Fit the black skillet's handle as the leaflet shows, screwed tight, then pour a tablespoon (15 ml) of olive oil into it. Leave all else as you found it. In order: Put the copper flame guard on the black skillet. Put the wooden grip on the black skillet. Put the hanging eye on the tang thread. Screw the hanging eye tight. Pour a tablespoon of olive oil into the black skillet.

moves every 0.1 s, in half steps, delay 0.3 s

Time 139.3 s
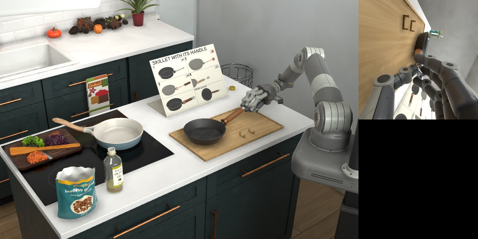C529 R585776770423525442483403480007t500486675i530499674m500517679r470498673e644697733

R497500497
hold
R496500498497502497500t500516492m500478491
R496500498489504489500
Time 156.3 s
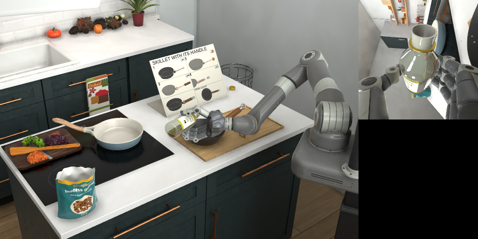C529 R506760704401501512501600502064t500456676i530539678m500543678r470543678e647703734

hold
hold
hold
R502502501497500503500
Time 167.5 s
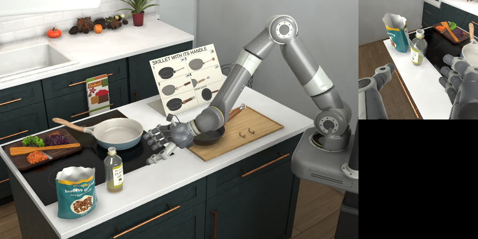C529 R473751633415553499498498600110t500433676i530565678m500566678r470566678e590639661

hold
hold
hold
hold
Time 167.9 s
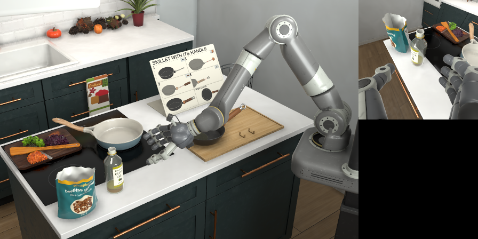C529 R473751633415553499498498600110t500433676i530565678m500566678r470566678e590639661

hold
hold
hold
hold
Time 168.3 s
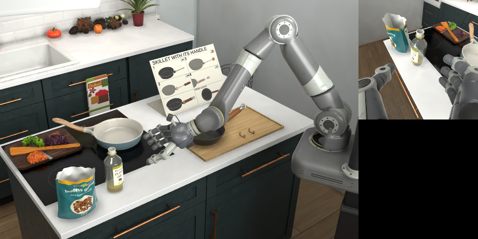C529 R473751633415553499498498600110t500433676i530565678m500566678r470566678e590639661

done
